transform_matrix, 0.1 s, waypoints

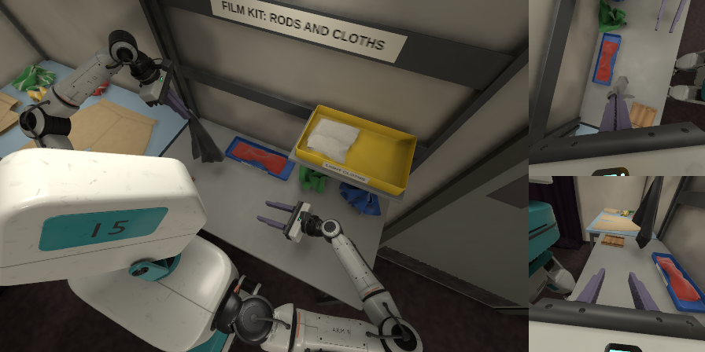R 367 -117 136, 4 91 -42, 100 -4 -1, 55. L 484 233 376, 19 -24 -95, -93 -36 -9, 2. Base. Camera 77 -259 973, 44 22 -87, 43 -90 -1
right matrix: 0.027 0.999 0.037 0.367 0.419 -0.045 0.907 -0.117 0.907 -0.009 -0.420 0.136; gripper: 0.055
left matrix: 0.319 -0.929 0.189 0.484 -0.902 -0.359 -0.239 0.233 0.290 -0.095 -0.952 0.376; gripper: 0.002
base: 0.000 0.000 0.000

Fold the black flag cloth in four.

right matrix: 0.027 0.999 0.036 0.368 0.422 -0.044 0.906 -0.117 0.906 -0.009 -0.422 0.136
left matrix: 0.225 -0.961 0.159 0.446 -0.939 -0.257 -0.228 0.182 0.260 -0.098 -0.961 0.396; gripper: 0.000
